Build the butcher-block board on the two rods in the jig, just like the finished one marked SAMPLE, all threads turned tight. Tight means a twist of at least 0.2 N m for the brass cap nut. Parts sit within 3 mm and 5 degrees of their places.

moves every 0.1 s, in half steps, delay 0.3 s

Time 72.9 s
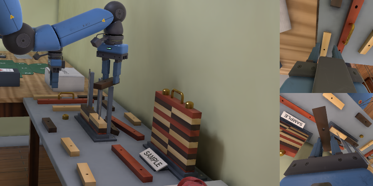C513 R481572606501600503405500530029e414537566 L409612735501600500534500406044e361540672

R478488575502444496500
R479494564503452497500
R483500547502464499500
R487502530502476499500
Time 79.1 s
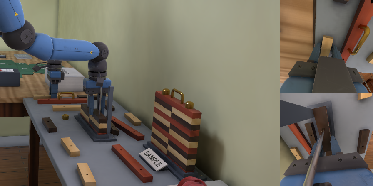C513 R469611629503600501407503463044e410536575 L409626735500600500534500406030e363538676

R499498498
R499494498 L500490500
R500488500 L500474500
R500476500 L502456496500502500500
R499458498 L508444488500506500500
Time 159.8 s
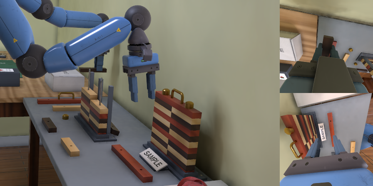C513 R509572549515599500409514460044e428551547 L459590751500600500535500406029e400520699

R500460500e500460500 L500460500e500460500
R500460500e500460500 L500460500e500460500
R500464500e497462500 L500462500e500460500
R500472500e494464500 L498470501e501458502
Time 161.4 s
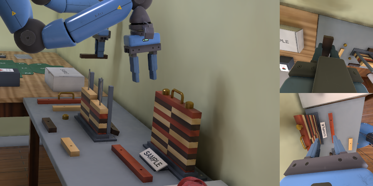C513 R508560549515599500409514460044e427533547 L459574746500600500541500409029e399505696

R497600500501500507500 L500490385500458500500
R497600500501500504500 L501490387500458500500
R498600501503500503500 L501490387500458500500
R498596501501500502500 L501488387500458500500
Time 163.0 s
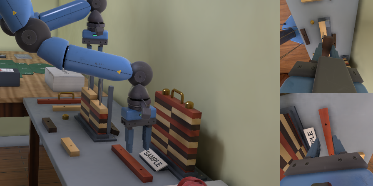C513 R508612549506600502409506460044e427532547 L462568645502600504599498513029e385534646

L503500449500480500500
L500500470500488500500
L499500487
hold
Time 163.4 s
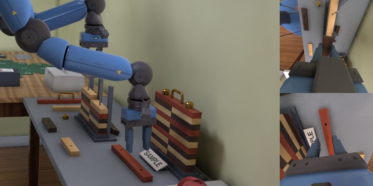C513 R508612549506600502409506460044e427532547 L463568629502600505594496533029e386533640

hold
hold
hold
L507500502
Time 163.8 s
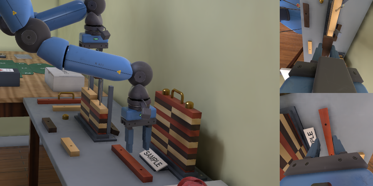C513 R508612549506600502409506460044e427532547 L463569627502600505593496537029e387533638

L515500505
L519500507499498498500
L519500507
L517502507
L511502504
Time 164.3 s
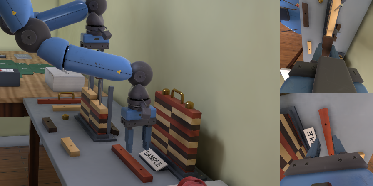C513 R508612549506600502408506460044e427532547 L466569627502600505593496537029e389531638

L504502502
L501502502499500498500
L500506500
L499510498
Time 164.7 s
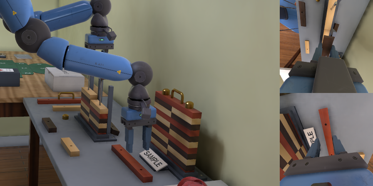C513 R508612549506600502409506460044e427532547 L469569629502600505593496537029e391530639

L497512497
L497514497
L497520497
L500526497500500503500
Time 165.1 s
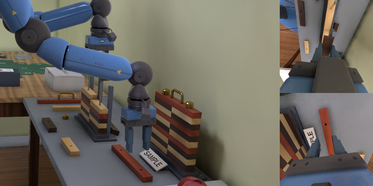C513 R508612549506600502409506460044e427532547 L469571629503600504593495537029e390531639

L500530497497500503500
L500528497496500501500
hold
L500506497
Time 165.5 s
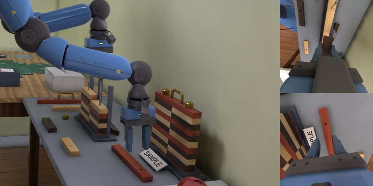C513 R508612549506600502409506460044e427532547 L469574629503600503592496538030e389531639

hold
hold
hold
L500494497
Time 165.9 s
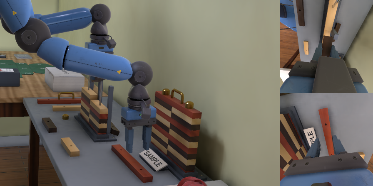C513 R508612549506600502409506460044e427532547 L469577629503600502592497538029e389532640

L500484497498502501500
L502480499
L502482499
hold
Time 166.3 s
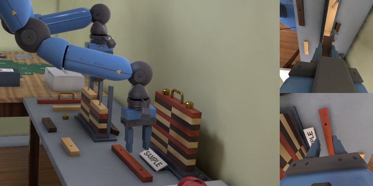C513 R508612549506600502408506460044e427532547 L469576629503600502592497538029e389531640

hold
hold
hold
hold
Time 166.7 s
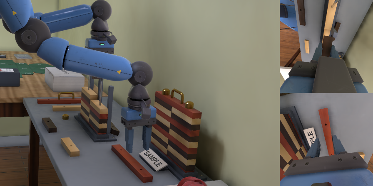C513 R508612549506600502408506460044e427532547 L469573628503600501593497537029e390531640

L497486500
L494476500503500500500
L479482497505500503500
L459500493510500505500
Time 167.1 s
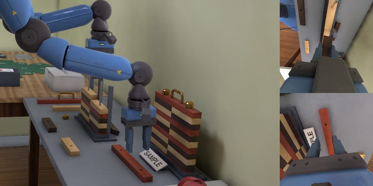C513 R508612549506600502409506460044e427532547 L469572628502600501593497537029e390531640

L438530490514500507500
L427560493515500508500
L435590499518502508500
L453610504518502508500
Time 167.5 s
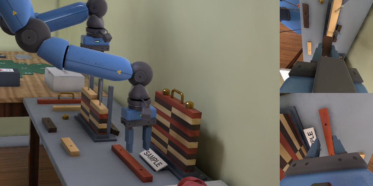C513 R508612549506600502408506460044e427532547 L463572627500600507593497537029e388532639

L468620509518500508500
L479618513518498508500
L488604513517500507500
L494582511514500507500
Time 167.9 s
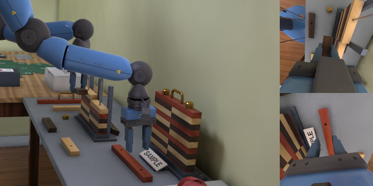C513 R508612549506600502409506460044e427532547 L450593627493598520593499536029e377537637

L497556508510500505500
L497532505506500500500
L497514503
hold
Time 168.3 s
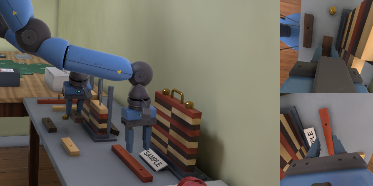C513 R508612549506600502408506460044e427532547 L447614630487594532593501537029e381535635

hold
hold
R500500500
hold
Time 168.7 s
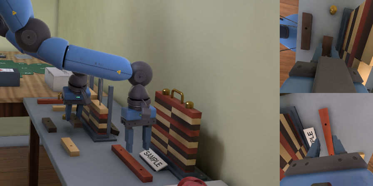C513 R508612549506600502409506460044e427532547 L447617631487593533593500537029e383534634

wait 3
L500506500
L500514500
L500522500
L500526500
L500520500500500500500
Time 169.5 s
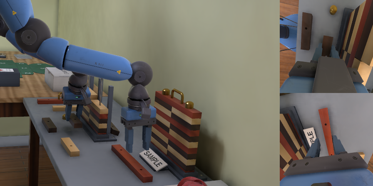C513 R508612549506600502409506460044e427532547 L447618631487593533593500537029e384534634

L500512500
hold
hold
hold
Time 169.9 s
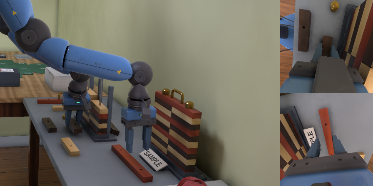C513 R508612549506600502409506460044e427532547 L447623631487593533593500537029e387532633

L499500498
hold
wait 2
L500500500
L500502500
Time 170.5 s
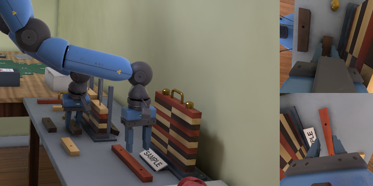C513 R508612549506600502409506460044e427532547 L447624630487593533593500537029e387532632

L500506500
L500508500
L498508501
L498506501
hold
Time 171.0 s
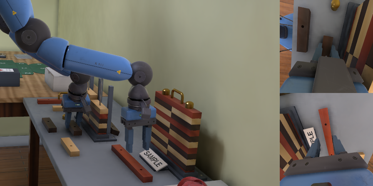C513 R508612549506600502409506460044e427532547 L447625630487593533593500537029e388531632

L500500500
hold
hold
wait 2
L500500500500500500513
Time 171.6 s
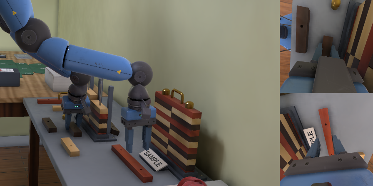C513 R508612549506600502409506460044e427532547 L447626631487593533593500537029e389530632

hold
hold
hold
hold
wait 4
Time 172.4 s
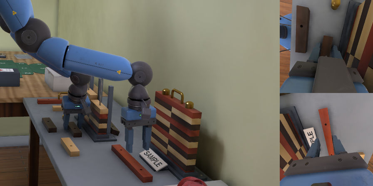C513 R508612549506600502409506460044e427532547 L447626631487593533593500537042e389530632

hold
L500500500493500498500
L500500500486500496500
L498502501478500493500
L498502501472500490500
L498502501470500487500
L502500499471500488500
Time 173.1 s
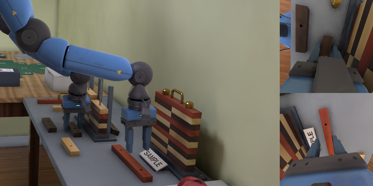C513 R508612549506600502408506460044e427532547 L447626630489596526593501537042e384534635

L502498499476500491500
L502498499485500495500
L500498500493500498500
hold
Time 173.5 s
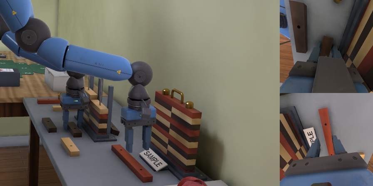C513 R508612549506600502409506460044e427532547 L447626631497600507593500537042e376538640

hold
hold
hold
hold
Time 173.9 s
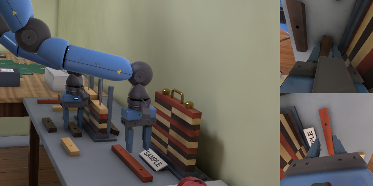C513 R508612549506600502408506460044e427532547 L447626630499600500593501537042e374539642

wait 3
L500500500500500500460
L500500500500500500460
L499498498500500500460
hold
L498500501
L498500501500500500469
hold
L500500500
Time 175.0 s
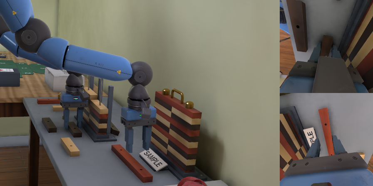C513 R508612549506600502409506460044e427532547 L447626630499600500593501537031e374539642

L500490500
L500474500
L500444497500500497500
L498408491502500496500
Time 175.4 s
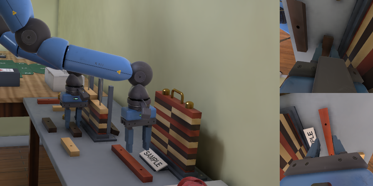C513 R508612549506600502409506460044e427532547 L447625630499600500593501537029e373540642

L502382487505500496500
L512370487
L526366485503500500500
L538368485503500500500
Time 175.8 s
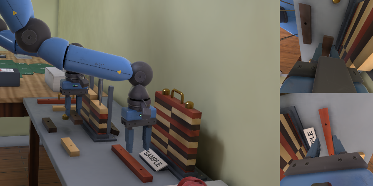C513 R508612549506600502408506460044e427532547 L447610629502600501593498537029e369541642

L546384492504500502500
L554406498
L549434502503500500500
L535460504
